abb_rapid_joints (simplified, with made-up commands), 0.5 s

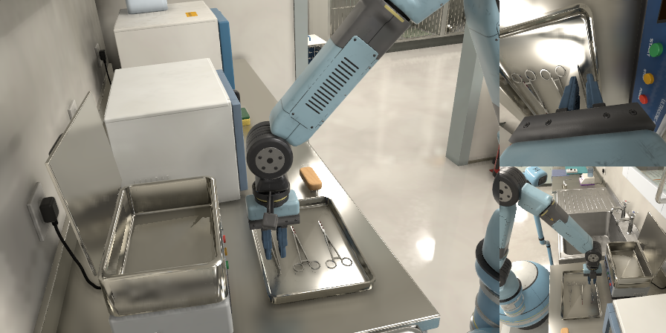R joints -85 19 -4 121 2 41 84, 240 515 45, 0 0 -100, 9 100 0, 17. Camera -457 665 623, 87 -14 -48, -20 -98 -7
MoveAbsJ [-84.9,18.9,-4.2,120.5,2.0,40.8,84.2], v10, fine, tool0;
g_MoveTo 17.5;

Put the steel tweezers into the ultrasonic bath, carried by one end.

MoveAbsJ [-84.9,19.2,-4.3,120.7,2.1,40.4,84.4], v10, fine, tool0;
